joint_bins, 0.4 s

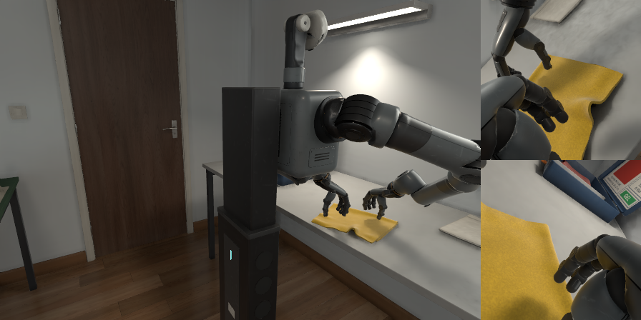R joints 52 55 -87 90 -57 22 112, 480 -34 55, 3 15 -99, 24 96 15, 53, tips 17 12 124, 27 82 125, 6 81 124, -16 82 121. L joints 23 41 -91 136 -14 -89 84, 284 -4 84, -3 0 -100, -97 25 3, 57, tips 16 -9 124, 27 -82 125, 6 -82 125, -16 -83 121. Torso joints 730. Base. Camera -528 -699 561, 47 84 -26, 87 -49 0

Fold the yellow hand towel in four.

128 127 136 117 136 152 108 144 128 128 128 128 128 128 128 129 128 128 128 128 155 132 134 124 161 163 94 149 128 127 128 128 129 128 128 128 128 128 128 128 128 128 128 128
